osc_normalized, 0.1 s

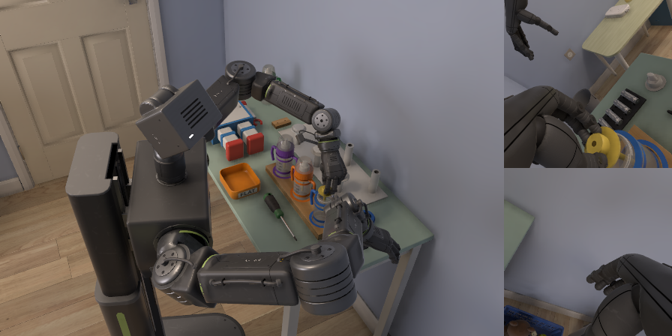R 520 -85 203, 0 0 -100, 100 0 0, 80, tips 13 -7 104, 18 86 105, 3 86 105, -11 86 102, -24 85 87. L 473 196 161, 0 0 -100, -14 99 0, 17, tips 12 -21 105, 21 -50 106, 6 -51 105, -8 -36 47, -18 -35 43. Base. Camera 150 -780 1147, 8 74 -67, 100 -10 0

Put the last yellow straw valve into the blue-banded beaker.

[0.000, 0.000, 0.000, 0.000, 0.000, 0.000, -1.00, 0.000, 0.000, 0.000, 0.000, 0.000, 0.000, 0.000, 0.000, 0.000, 0.000, 0.000, 0.000, 0.000, 0.000, 0.000, 0.001, -0.001, -0.018, 0.000, 0.000, 0.000, 0.95, 0.000, 0.000, 0.000, 0.000, 0.000, 0.000, 0.000, 0.000, 0.000, 0.000, 0.000, 0.000, 0.000, 0.000, 0.000, 0.000, 0.000, 0.000]
